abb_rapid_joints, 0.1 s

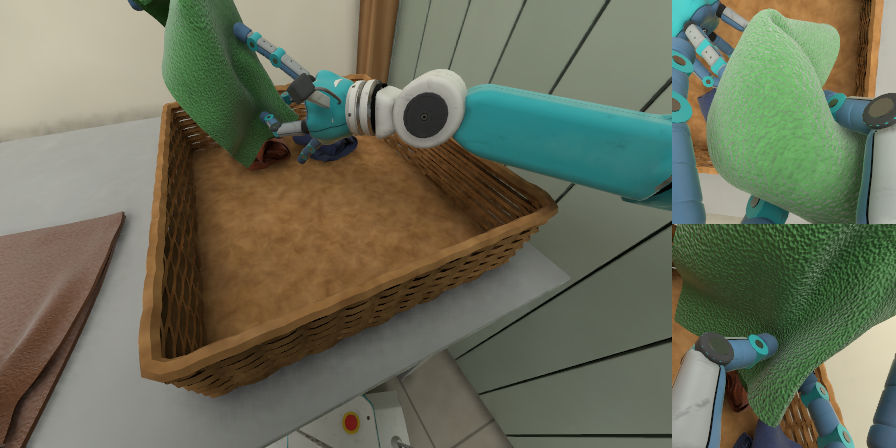R joints 36 24 -53 91 52 -13 68, 511 45 142, 50 85 -19, 86 -46 22, 16, tips 0 -15 123, 94 0 111, 0 14 123, -92 0 112. L joints 78 36 -51 74 93 -101 22, 515 122 276, -14 -23 -96, -85 53 0, 7, tips 0 34 122, 75 0 122, 0 14 118, -76 0 122. Torso joints 481. Base. Head -6 49. Camera 155 -8 292, 66 -7 -75, -10 -99 0
T_ROB_R: MoveAbsJ [36.3,24.3,-52.8,90.6,52.0,-12.8,67.7], vmax, fine, tool0;
T_ROB_R: g_MoveTo 16.4;
T_ROB_R: Set_thumb [0.0,-15.3,122.6];
T_ROB_R: Set_index [93.7,0.0,110.6];
T_ROB_R: Set_middle [0.0,14.5,123.0];
T_ROB_R: Set_ring [-92.0,0.0,112.2];
T_ROB_L: MoveAbsJ [77.8,35.7,-50.7,74.1,93.3,-100.6,21.6], vmax, fine, tool0;
T_ROB_L: g_MoveTo 7.0;
T_ROB_L: Set_thumb [0.0,33.9,122.5];
T_ROB_L: Set_index [75.0,0.0,122.2];
T_ROB_L: Set_middle [0.0,13.5,117.9];
T_ROB_L: Set_ring [-75.7,0.0,121.6];
Set_torso [481.4];
Set_base [0.0,0.0,0.0];
Set_head [-5.8,48.6];

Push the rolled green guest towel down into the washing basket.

T_ROB_R: g_MoveTo 11.0;
T_ROB_R: Set_thumb [0.0,-13.3,121.7];
T_ROB_R: Set_index [96.5,0.0,108.8];
T_ROB_R: Set_middle [0.0,9.5,121.0];
T_ROB_R: Set_ring [-95.9,0.0,108.3];
T_ROB_L: MoveAbsJ [77.7,35.7,-50.7,74.1,93.4,-100.6,21.9], vmax, fine, tool0;
T_ROB_L: g_MoveTo 0.0;
T_ROB_L: Set_thumb [0.0,7.6,111.6];
T_ROB_L: Set_index [74.8,0.0,122.3];
T_ROB_L: Set_middle [0.0,38.1,92.9];
T_ROB_L: Set_ring [-75.4,0.0,121.5];
